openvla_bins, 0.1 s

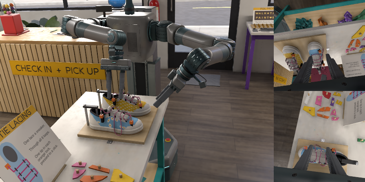R -99 22 1198, -3 99 12, -96 -6 26, 45. L 93 45 1154, -56 65 50, -27 43 -86, 45. Base. Camera 1574, -6 -90 -43

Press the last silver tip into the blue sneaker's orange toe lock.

128 128 128 128 128 128 89 128 128 128 128 128 128 89 128 128 128
